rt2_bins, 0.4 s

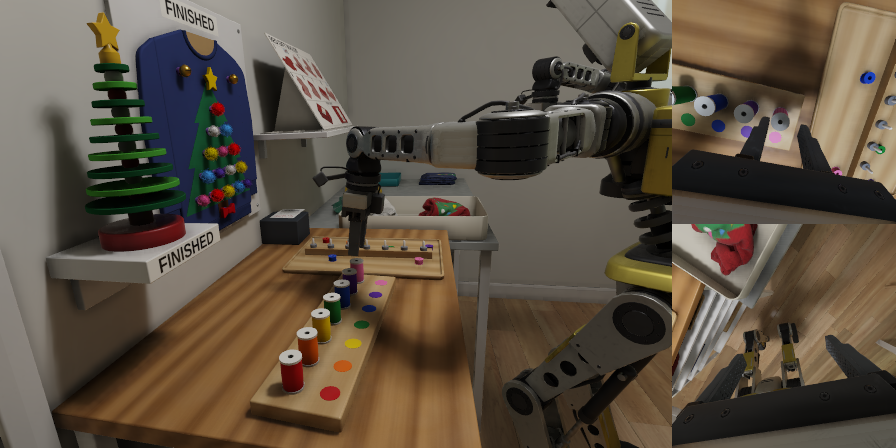R 306 -151 245, 0 0 -100, 0 -100 0, 110. L 312 537 99, 10 8 -99, 61 -79 0, 40. Base. Camera -279 989 356, 80 -54 -27, -58 -82 -5

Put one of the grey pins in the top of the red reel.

0 128 128 128 128 128 128 0 169 86 129 127 128 179 211 128 128 128
